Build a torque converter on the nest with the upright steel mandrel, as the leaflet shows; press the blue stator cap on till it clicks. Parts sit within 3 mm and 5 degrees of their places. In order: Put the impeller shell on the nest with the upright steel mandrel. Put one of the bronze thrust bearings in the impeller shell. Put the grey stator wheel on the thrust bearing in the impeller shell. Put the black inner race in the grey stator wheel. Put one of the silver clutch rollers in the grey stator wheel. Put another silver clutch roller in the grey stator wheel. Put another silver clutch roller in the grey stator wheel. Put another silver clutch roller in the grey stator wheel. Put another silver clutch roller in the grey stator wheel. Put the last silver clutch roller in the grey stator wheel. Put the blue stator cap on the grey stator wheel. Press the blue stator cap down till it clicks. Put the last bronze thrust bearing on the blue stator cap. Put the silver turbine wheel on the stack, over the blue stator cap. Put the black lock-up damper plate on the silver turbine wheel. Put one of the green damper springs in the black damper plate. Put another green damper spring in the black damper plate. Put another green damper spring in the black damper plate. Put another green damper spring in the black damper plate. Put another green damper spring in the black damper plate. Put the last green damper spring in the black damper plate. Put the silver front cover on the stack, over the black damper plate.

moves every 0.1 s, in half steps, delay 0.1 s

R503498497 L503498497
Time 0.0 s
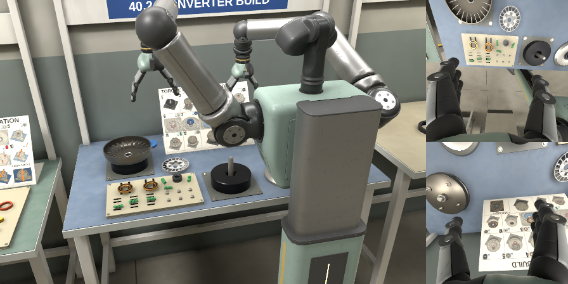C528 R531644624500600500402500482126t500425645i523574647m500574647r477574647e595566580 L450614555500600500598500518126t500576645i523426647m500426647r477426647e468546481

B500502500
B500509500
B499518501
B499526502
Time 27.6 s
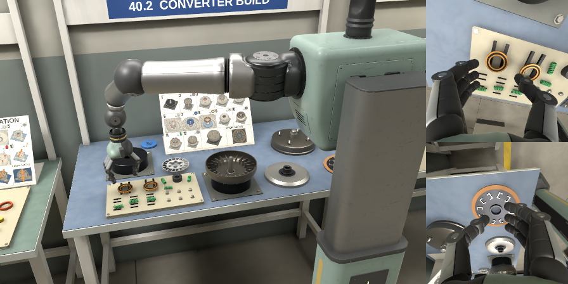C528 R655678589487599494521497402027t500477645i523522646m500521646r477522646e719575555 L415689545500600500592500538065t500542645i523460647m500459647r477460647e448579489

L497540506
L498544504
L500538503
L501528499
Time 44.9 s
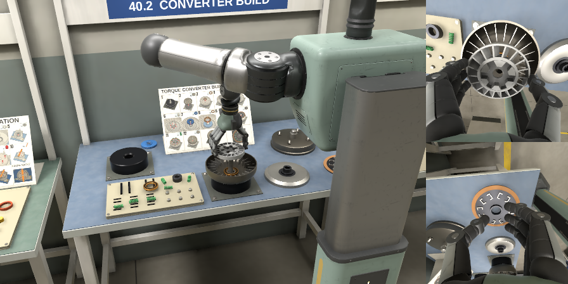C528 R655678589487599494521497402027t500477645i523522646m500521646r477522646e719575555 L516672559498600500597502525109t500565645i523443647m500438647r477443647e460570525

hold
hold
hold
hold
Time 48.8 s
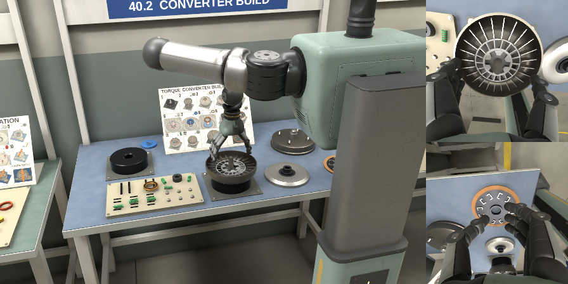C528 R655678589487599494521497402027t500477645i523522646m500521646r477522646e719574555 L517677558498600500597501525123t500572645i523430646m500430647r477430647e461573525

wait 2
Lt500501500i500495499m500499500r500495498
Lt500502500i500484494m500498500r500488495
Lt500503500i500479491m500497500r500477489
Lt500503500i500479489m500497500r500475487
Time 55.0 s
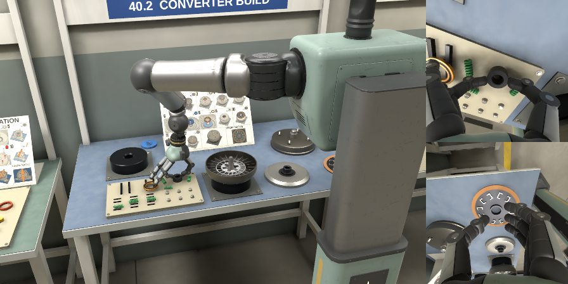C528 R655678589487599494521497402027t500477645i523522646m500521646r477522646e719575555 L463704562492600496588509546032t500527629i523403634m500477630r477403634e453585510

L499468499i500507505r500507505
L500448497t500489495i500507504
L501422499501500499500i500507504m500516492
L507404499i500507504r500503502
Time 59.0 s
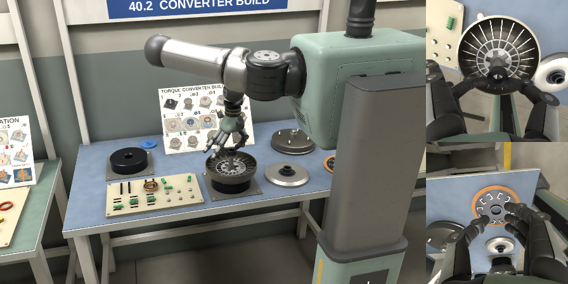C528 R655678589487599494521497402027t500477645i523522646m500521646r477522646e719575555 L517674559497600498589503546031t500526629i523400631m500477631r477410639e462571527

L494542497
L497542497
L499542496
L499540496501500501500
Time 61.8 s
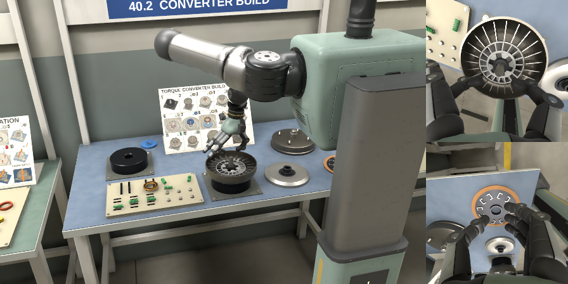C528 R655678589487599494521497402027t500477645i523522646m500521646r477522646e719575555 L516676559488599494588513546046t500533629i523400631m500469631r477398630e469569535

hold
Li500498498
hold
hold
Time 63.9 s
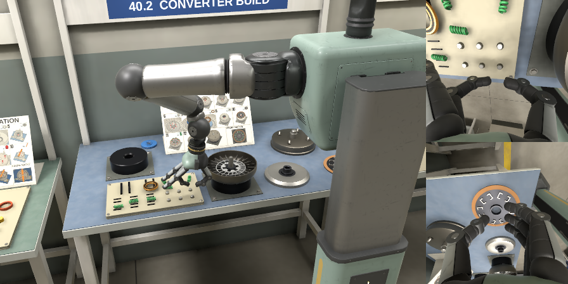C528 R655678589487599494521497402027t500477645i523522646m500521646r477522646e719575555 L480696532486599499598514513020t500520629i523397629m500482630r477400631e448582489

hold
Lr500496497
hold
Lr500498498
hold
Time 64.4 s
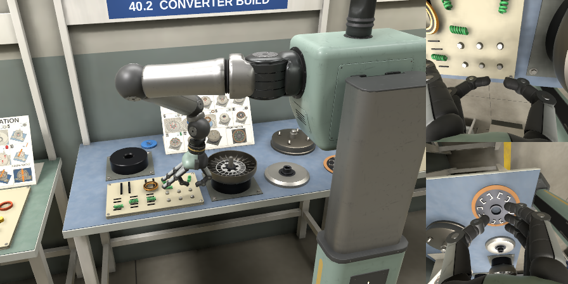C528 R655678589487599494521497402027t500477645i523522646m500521646r477522646e719575555 L480696532486599499598514513021t500520629i523397629m500481631r477398630e448583489

hold
L500522500
L499542501
L499546501
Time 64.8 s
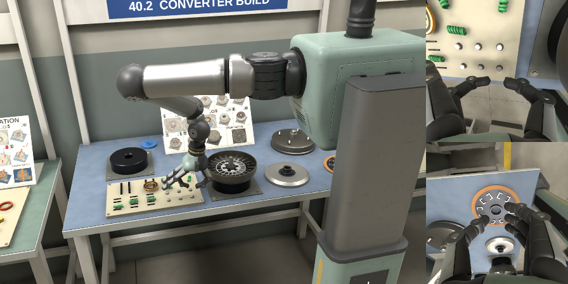C528 R655678589487599494521497402027t500477645i523522646m500521646r477522646e719575555 L480699532486599499598514513021t500520629i523397629m500481631r477397629e448583490

L499542499e505526512
L500530497
L502520496
L501508499
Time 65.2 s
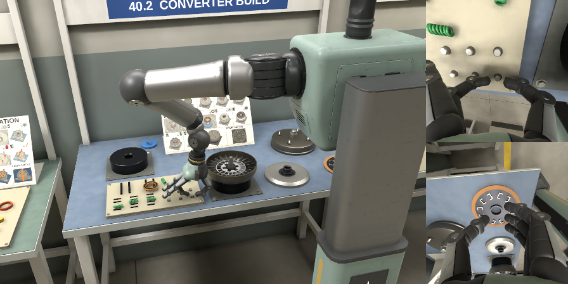C528 R655678589487599494521497402027t500477645i523522646m500521646r477522646e719575555 L479707533486599499598514513021t500520629i523397629m500481631r477397629e449588493

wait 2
Lt500497500m500503500
Lt500496500m500505500
Lt500496500m500505500
Lt500496500m500505500
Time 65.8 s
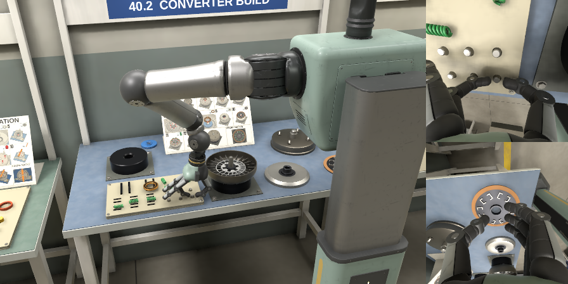C528 R655678589487599494521497402027t500477645i523522646m500521646r477522646e719575555 L480708533486599499598514513015t500517629i523397629m500485631r477397629e449588493

Lm500505500
Lt500497500m500505500
Lt500497500m500505500
Lt500499500m500500499
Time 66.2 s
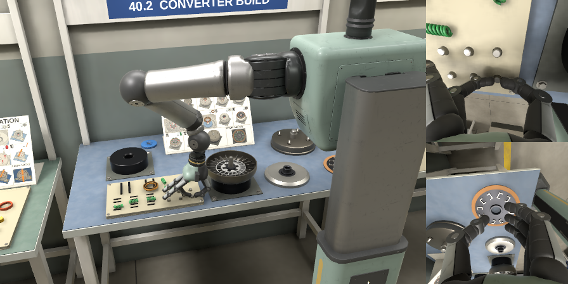C528 R655678589487599494521497402027t500477645i523522646m500521646r477522646e719575555 L480708533486599499598514513008t500515629i523397629m500489631r477397629e449588493

Lt500498498i500501501m500506496r500502502
Li500502502r500504503
L501496499t500498498i500503502r500504503
L501490499t500497499i500503502m500506498r500503503
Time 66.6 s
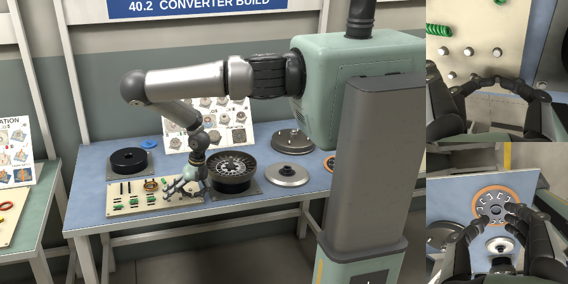C528 R655678589487599494521497402027t500477645i523522646m500521646r477522646e719575555 L479708533486599499598514513006t500514628i523398630m500490630r477400632e449588493

L500480500500502500500i500502502m500507498r500503502
L499466499500504500500t500496498i500504503m500507497r500504503
L501442499499510499500t500495497i500505504m500508496
L501414499500520497500t500494496i500503502m500509495r500502502
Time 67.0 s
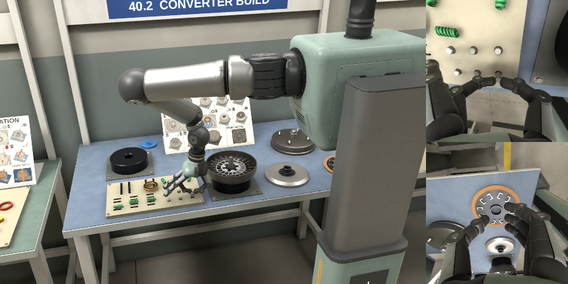C528 R655678589487599494521497402027t500477645i523522646m500521646r477522646e719575555 L480700533487599499599514509006t500514629i523404634m500491631r477405635e448585489

L508400506500528497500t500493496i500503502m500510495r500502502
L522400515500534497500
L541420533497536497500t500492496i500503502m500511494
L564450552497534497500t500491495m500512493
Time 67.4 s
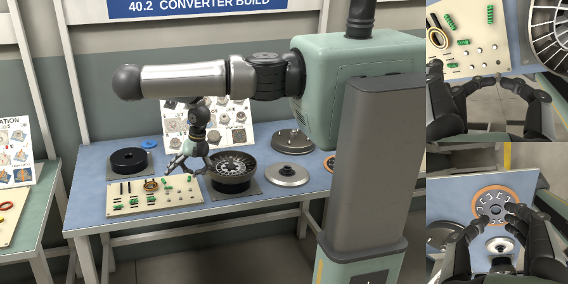C528 R655678589487599495521497402027t500477645i523522646m500521646r477522646e719575555 L483682535489599503599512489005t500514629i523406636m500491631r477406636e447581483

L581476567497532497500i500502502m500513492e516486615
Re499498501 L586490570497530497500t500490494i500502501m500514491e531478629
L586492570500530497500e541474625
L585492566500530497500i500502501m500516490r500501500e549482615
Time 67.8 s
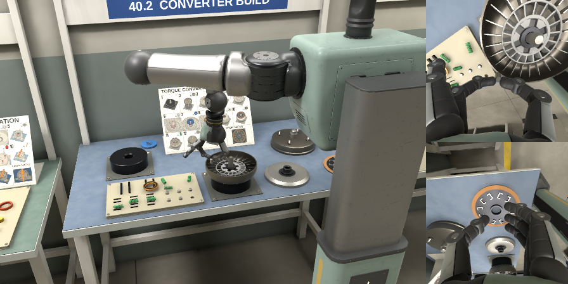C528 R655678589487599494521497402027t500477645i523522646m500521646r477522646e719575555 L502677552492600504592509463005t500514629i523410638m500491631r477406637e453576512

L580498560500530497500t500489493i500502501r500501501
L571510557500528497500m500517489r500502501
L552522542500524497500t500488492i500502501m500518488r500503502
L529532522500520497500i500502501r500501501
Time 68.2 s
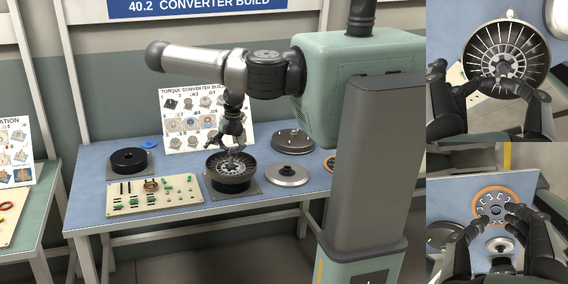C528 R655678589487599494521497402027t500477645i523522646m500521646r477522646e719574555 L517678563494600504584508446005t500514629i523411639m500491631r477408638e462576527

L507530505499512499500t500487491i500502501m500519487r500503501
L500514497i500502501m500520486r500502501
L499502496
Lt500486490i500502502m500521485r500503502
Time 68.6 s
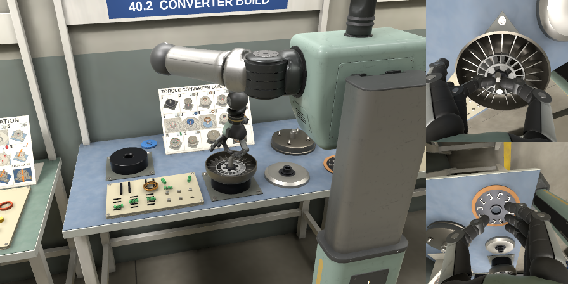C528 R655678589487599494521497402027t500477645i523522646m500521646r477522646e719574555 L519683565495600504579507439005t500514629i523413640m500491631r477411640e465579532

hold
Li500488492m500522485r500488491
Li500483488r500485489
Lt500485490i500485488r500485489
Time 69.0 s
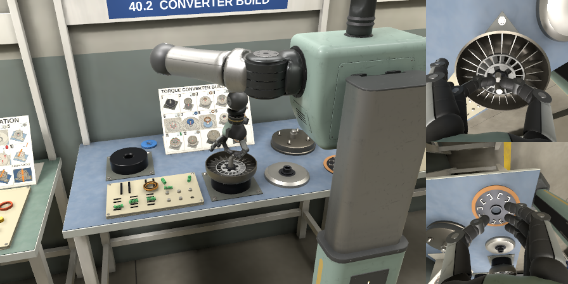C528 R655678589487599494521497402027t500477645i523522646m500521646r477522646e719574555 L519683565495600504579507440005t500514629i523408638m500491631r477407637e465579531

hold
hold
Li500495495m500522484r500499499
Lr500498498
hold
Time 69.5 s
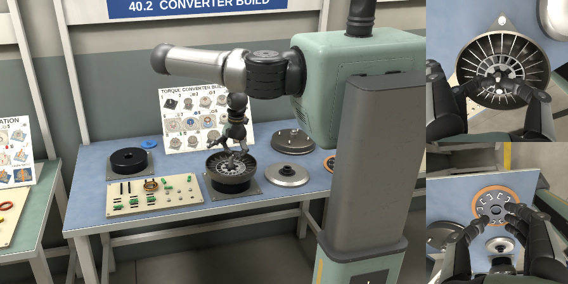C528 R655678589487599494521497402027t500477645i523522646m500521646r477522646e719574555 L519683565495600504579507440005t500513630i523400632m500491631r477398630e465579531

hold
hold
L499512501
L497524503
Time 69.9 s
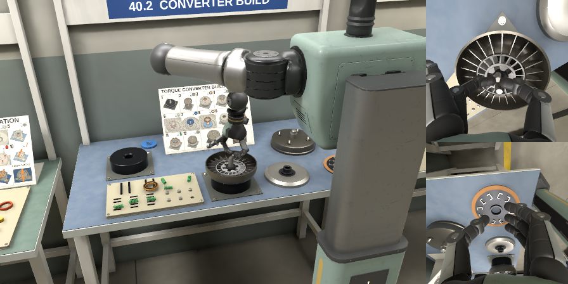C528 R655678589487599494521497402027t500477645i523522646m500521646r477522646e719574555 L519683565495600504579507440005t500513630i523398629m500491631r477398629e465579531

L497522500
L497514497
L499512496
L499512496
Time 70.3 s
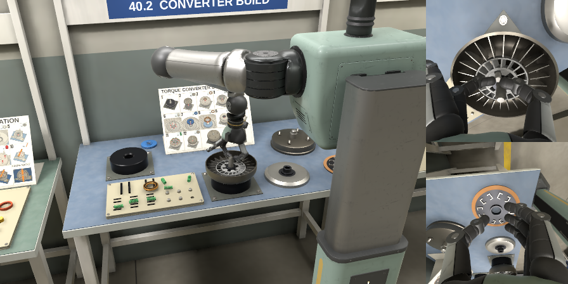C528 R655678589487599494521497402027t500477645i523522646m500521646r477522646e719574555 L518688565495600504579507440005t500513630i523398629m500491631r477398629e465581532

L499512496
L497512497
hold
L499502499
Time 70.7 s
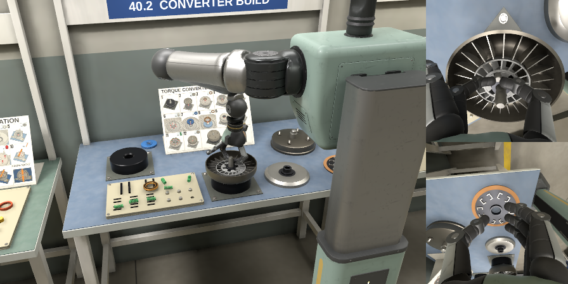C528 R655678589487599494521497402027t500477645i523522646m500521646r477522646e719574555 L518691565495600504579507440005t500513630i523398629m500491631r477398629e466583532

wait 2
L500498497t500489493i500498498m500517489
L500496497t500496498i500499499m500506497r500499499
Lt500501500i500499500m500500501r500499500
L499490499m500499500
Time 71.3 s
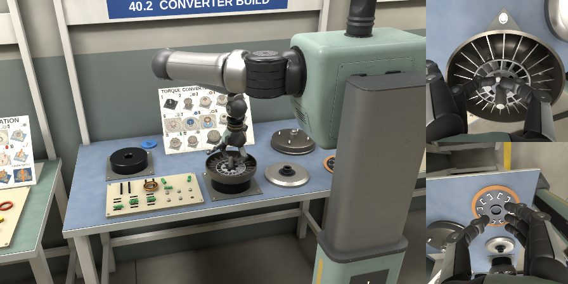C528 R655678589487599494521497402027t500477645i523522646m500521646r477522646e719574555 L518690565495600504579507440005t500514630i523398630m500491632r477398630e466583532

L499466499501494501500t500501500i500499499
L496440496501486501500t500502500i500500501m500497499r500500501e494464497
L475436479501478501500t500505499i500499500m500494499e480460475
L451450461501476501500t500507499m500492499r500500501
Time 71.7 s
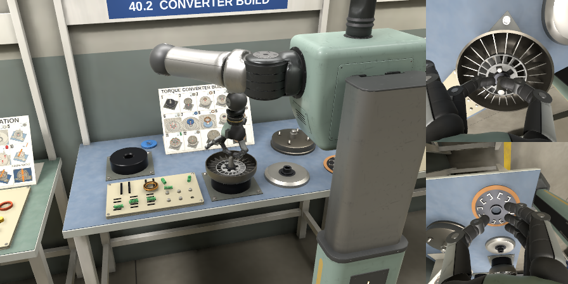C528 R655678589487599494521497402027t500477645i523522646m500521646r477522646e719575555 L517682565494600504584508446008t500515630i523397629m500489631r477397629e465579531

L430472447501476501500t500505500
L415492437501476501500r500499499
L411500435500476503500t500501500
L409502434500476503500
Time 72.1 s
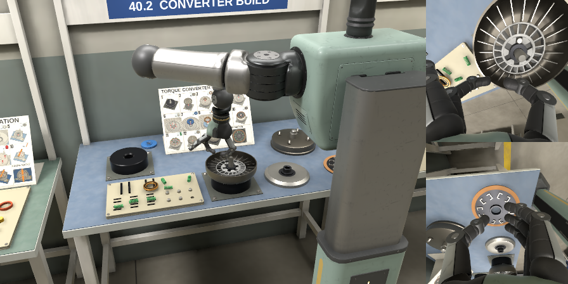C528 R655678589487599494521497402027t500477645i523522646m500521646r477522646e719574555 L499677551491600504593510465020t500520629i523398629m500482631r477397629e452576508

L411500435500478503500
L412502437500476503500
L418516437500474503500
L422532441501472504500
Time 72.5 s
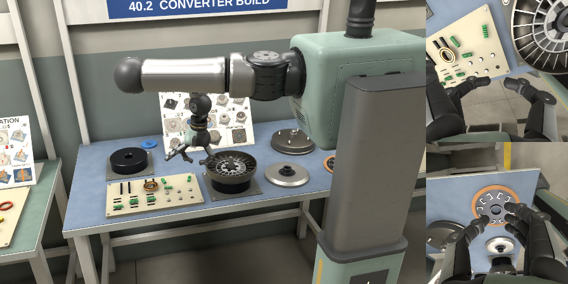C528 R655678589487599494521497402027t500477645i523522646m500521646r477522646e719574555 L482678539490599503597511480021t500520629i523397629m500482631r477397629e447578488

L438556453501472504500
L459574467500474503500
L479568484500480503500
L492552494500486503500
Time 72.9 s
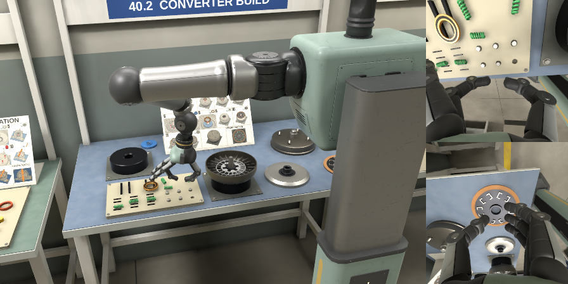C528 R655678589487599495521497402027t500477645i523522646m500521646r477522646e719574555 L470691530487599500599513500021t500520629i523397629m500482631r477397629e447581476

L500526497
L503506497501498501500
hold
hold
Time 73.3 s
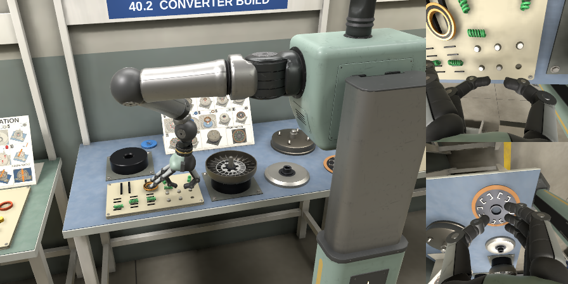C528 R655678589487599494521497402027t500477645i523522646m500521646r477522646e719574555 L469696530486599500599514504021t500520629i523397629m500482631r477397629e447582479

hold
hold
hold
L501498501
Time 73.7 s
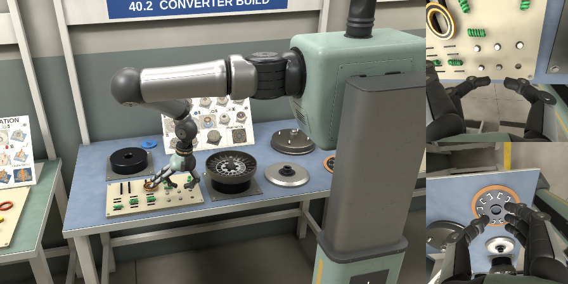C528 R655678589487599494521497402027t500477645i523522646m500521646r477522646e719574555 L469696530486599500599514504021t500520629i523397629m500482631r477397629e447582479

hold
L501498499
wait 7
L500498497
hold
hold
L499520496
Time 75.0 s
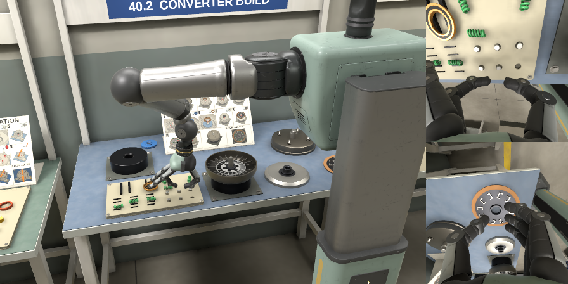C528 R655678589487599494521497402027t500477645i523522646m500521646r477522646e719574555 L469696531486599500599514504021t500520629i523397629m500482631r477397629e447582479

L496542496
L497546497
L499538499
L500530497
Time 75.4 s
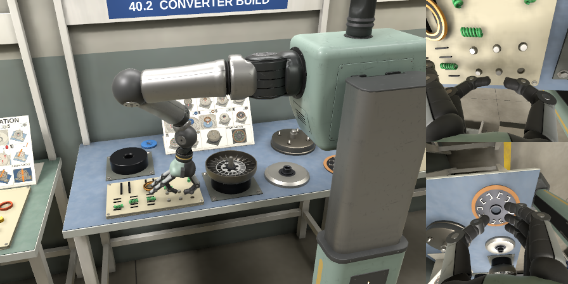C528 R655678589487599494521497402027t500477645i523522646m500521646r477522646e719574555 L469704530486599499599514504021t500520629i523397629m500482631r477397629e447585483

L500518497
L501508499
hold
L501500499
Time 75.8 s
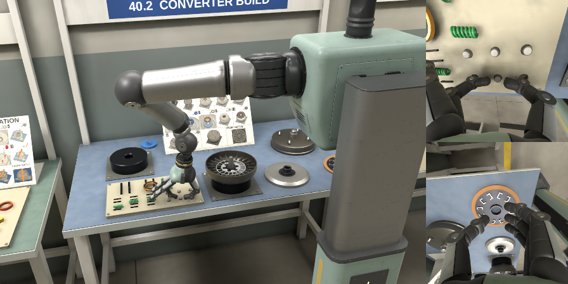C528 R655678589487599494521497402027t500477645i523522646m500521646r477522646e719574555 L469708530486599500599514504021t500520628i523397629m500482631r477397629e448586484

hold
Lt500498501m500502500
Lt500495501m500505500
hold
Lt500496500m500505500
Lt500497500m500505500
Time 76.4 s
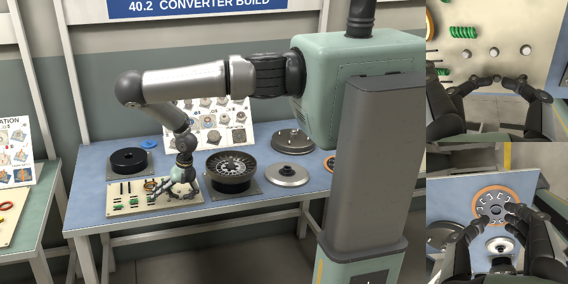C528 R655678589487599494521497402027t500477645i523522646m500521646r477522646e719574555 L469708530486599500599514504011t500516629i523397629m500486631r477397629e448586484

Lt500497500m500505500
Lt500497500m500505500
Lt500499498m500505497r500501501
Lt500499498i500503502r500503502
L501494499t500497498i500504504m500506496r500503503
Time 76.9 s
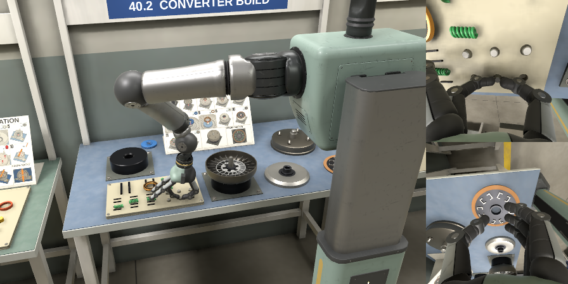C528 R655678589487599494521497402027t500477645i523522646m500521646r477522646e719574555 L469708530486599500599514504007t500514629i523397629m500489631r477397629e448586484

L501486499i500504504m500505498r500503503
L501470499i500504503m500506498r500504503
L500454497t500496498i500502501m500506497r500502501
L500430497t500495497i500501500m500507496r500501501
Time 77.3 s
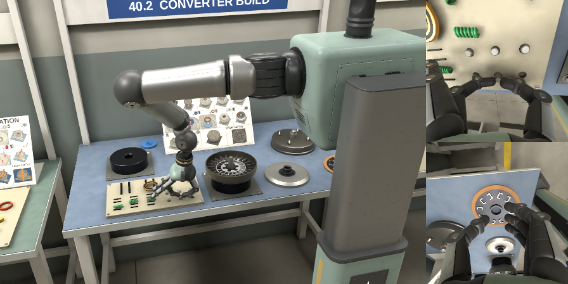C528 R655678589487599494521497402027t500477645i523522646m500521646r477522646e719574555 L469703530486599500599514504006t500514629i523403634m500491630r477402633e447584481

L503406503500500497500t500494497i500502502m500508496r500503502
L518400508i500503503m500509495r500504503
L537406517500498497500
L564436531499498496500t500493496i500501501m500511494r500503502e498484557
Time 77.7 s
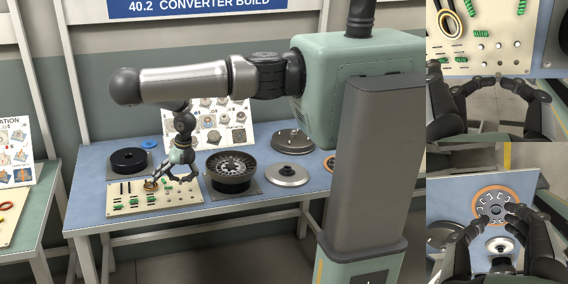C528 R655678589487599495521497402027t500477645i523522646m500521646r477522646e719574555 L471684531488599501599512504005t500514629i523404635m500491631r477405636e447580475

L587464545e501486599
L597482549499502499500t500492496i500499499m500513493r500503502e510486624
L599492545500500497500t500491495m500513492
Re500500500 L601494548500500497500t500490494m500514491r500502501e533484627
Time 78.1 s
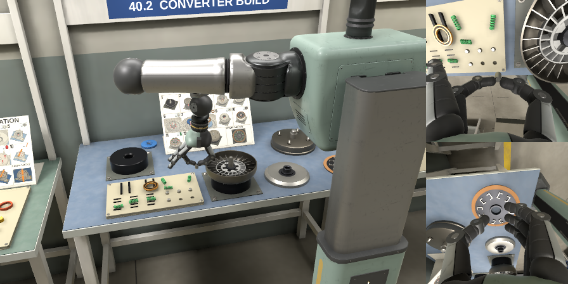C528 R655678589487599494521497402027t500477645i523522646m500521646r477522646e719575555 L487677539490599500599510504005t500514629i523405635m500491631r477408637e448578491

L599496545500500497500e543480626
L590502542500500497500t500489493i500498498m500516490r500502501e549488613
L579512536e546504591
L550528522500500497500t500488493i500498498m500517489r500502501e533514559
